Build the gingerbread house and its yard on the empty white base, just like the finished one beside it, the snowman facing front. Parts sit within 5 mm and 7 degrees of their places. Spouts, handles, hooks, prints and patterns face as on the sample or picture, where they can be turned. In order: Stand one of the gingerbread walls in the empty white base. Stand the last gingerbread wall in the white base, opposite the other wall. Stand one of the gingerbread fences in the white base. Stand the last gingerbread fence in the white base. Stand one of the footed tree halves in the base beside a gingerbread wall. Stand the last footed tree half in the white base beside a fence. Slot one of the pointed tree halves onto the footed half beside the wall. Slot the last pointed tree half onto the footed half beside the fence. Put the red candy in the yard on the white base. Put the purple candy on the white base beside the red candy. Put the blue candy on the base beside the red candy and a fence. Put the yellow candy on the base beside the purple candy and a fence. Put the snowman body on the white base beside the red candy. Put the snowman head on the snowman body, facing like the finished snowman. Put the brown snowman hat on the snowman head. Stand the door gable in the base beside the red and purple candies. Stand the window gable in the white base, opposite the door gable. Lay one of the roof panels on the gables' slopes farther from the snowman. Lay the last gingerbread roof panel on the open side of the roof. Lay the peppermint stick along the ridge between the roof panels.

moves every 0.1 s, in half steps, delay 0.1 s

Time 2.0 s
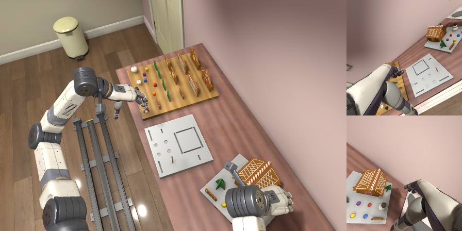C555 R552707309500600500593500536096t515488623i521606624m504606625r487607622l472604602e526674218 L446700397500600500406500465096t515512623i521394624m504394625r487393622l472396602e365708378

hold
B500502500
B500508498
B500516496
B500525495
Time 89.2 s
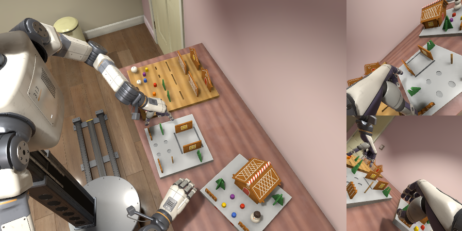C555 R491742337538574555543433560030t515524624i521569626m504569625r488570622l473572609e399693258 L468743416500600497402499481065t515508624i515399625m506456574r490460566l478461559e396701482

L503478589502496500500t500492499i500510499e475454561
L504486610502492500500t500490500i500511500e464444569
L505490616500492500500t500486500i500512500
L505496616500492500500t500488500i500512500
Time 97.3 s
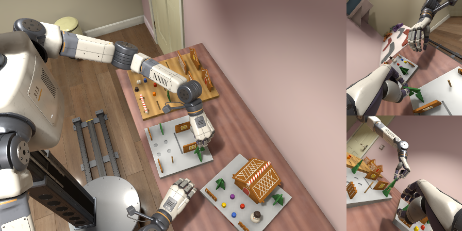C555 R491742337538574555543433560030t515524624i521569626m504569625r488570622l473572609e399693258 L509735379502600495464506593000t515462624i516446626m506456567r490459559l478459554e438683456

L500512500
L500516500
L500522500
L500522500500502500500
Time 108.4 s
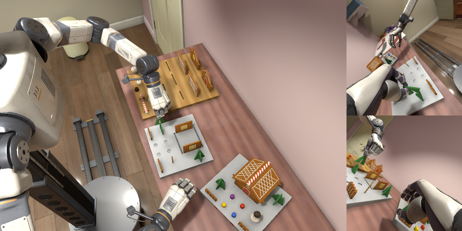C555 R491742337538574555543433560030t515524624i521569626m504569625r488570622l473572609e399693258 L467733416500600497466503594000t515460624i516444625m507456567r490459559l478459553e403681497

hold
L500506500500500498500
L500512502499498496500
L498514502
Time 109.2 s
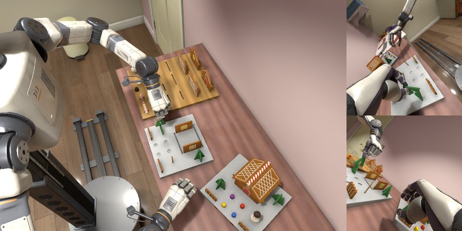C555 R491742337538574555543433560030t515524624i521569626m504569625r488570622l473572609e399693258 L468736416502600497465504593000t515460624i516444625m507456567r490459559l478459553e402682497

L500520500
L500522500
L500520500
L500516500
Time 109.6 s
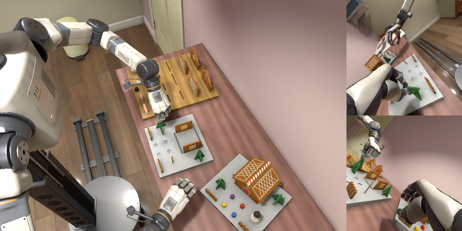C555 R491742337538574555543433560030t515524624i521569626m504569625r488570622l473572609e399693258 L468740416502600497465504594000t515460624i516444625m507456567r490459559l478459553e402683496

L500514500
L500512500
L500510500
L500512500
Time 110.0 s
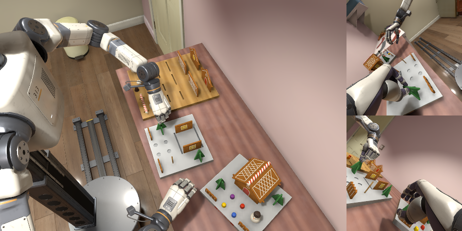C555 R491742337538574555543433560030t515524624i521569626m504569625r488570622l473572609e399693258 L468743416502600497465504593000t515460624i516444625m507456567r490459559l478459553e402684496

L500516500
L500520500500502500500
L500520500500504500500
L500518500500506500500
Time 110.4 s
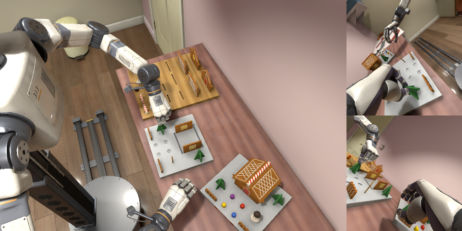C555 R491742337538574555543433560030t515524624i521569626m504569625r488570622l473572609e399693258 L468747416502600497465504594000t515460624i516444625m507456567r490459559l478459553e401685495

L500514500
L500508500500504500500
hold
hold
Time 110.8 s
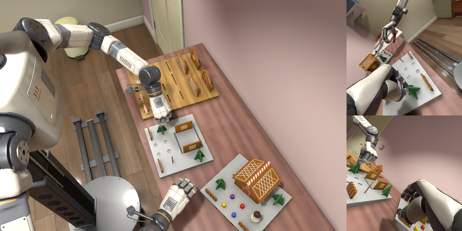C555 R491742337538574555543433560030t515524624i521569626m504569625r488570622l473572609e399693258 L468749416502600496468504595000t515460624i516444625m507456567r490459559l478459553e402686494

hold
Lt500497499i500503499
L500500500t500501500i500501500
L500498500t500502500i500498500
L500496500t500504500i500496500
L500490500t500511500i499490500m500500502r500500502l500500501
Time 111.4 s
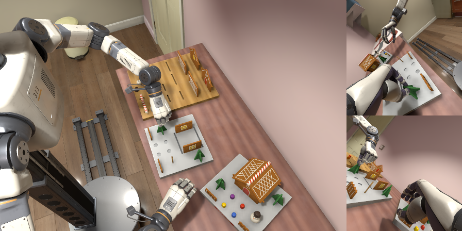C555 R491742337538574555543433560030t515524624i521569626m504569625r488570622l473572609e399693258 L468748416502600496469504595000t515462625i516443625m507456567r490459559l478459553e402686494

L500482500r500501504l501502503
L500474500t500507500i499495500m500499503r500501505
L500472500t500502500m500500502l500500502
L500480500m500500502l500500502
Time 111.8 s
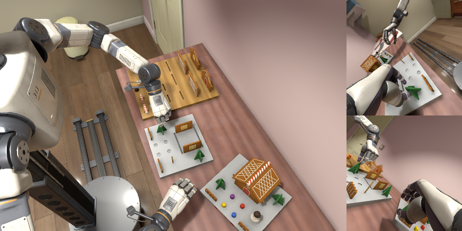C555 R491742337538574555543433560030t515524624i521569626m504569625r488570622l473572609e399693258 L468745416502600497469504595013t515472625i515434625m507455569r490460564l479461556e402685495

Lm500500502r500500502
Lm500500502l500500502
Lm499500502l500500502
hold
Lt500501500i500498501m500500502
Lt500509501i500489502m500500512
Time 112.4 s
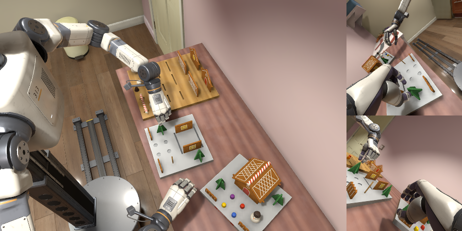C555 R491742337538574555543433560030t515524624i521569626m504569625r488570622l473572609e399693258 L468743416502600496469504595012t515472625i515434625m506456572r490460566l478461559e402684496

Lt500523502i501476502m499490534
Lt500534499i504468499m498462548
Lt500531497i505474498m498442539
Li504484496m500456519
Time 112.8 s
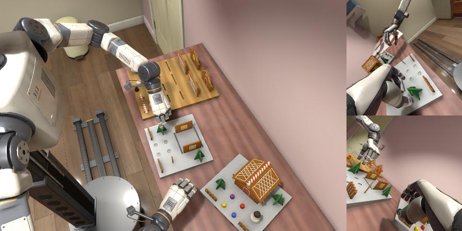C555 R491742337538574555543433560030t515524624i521569626m504569625r488570622l473572609e399693258 L468743416502600496469504595050t515493627i516410628m505446607r490460566l478461559e402684496

Li505493498m502473502
Lm502488499
hold
hold
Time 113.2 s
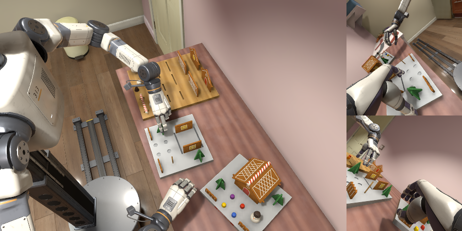C555 R491742337538574555543433560030t515524624i521569626m504569625r488570622l473572609e399693258 L468743416502600496469504595096t515512623i523397625m506397625r490460566l478461559e402684496

L498492519500498500500t500489501i500511500m500512500
L496482538500496500500
L492482565500488500500t500486501i500511500m500512500
L489488582500480502500t500488500i501510500m500512500
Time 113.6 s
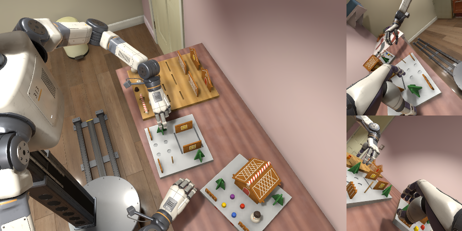C555 R491742337538574555543433560030t515524624i521569626m504569625r488570622l473572609e399693258 L467741419502600497467504594084t515503624i523406626m506403625r490460566l478461559e400682498

L488492601502470502500t500488500i501512500m500512500
L487494607502464502500t500488500i500511500m500512500
L485498610502462502500t500489500i500511500m500512500
L485500610500462502500t500490500i500511500m500512500
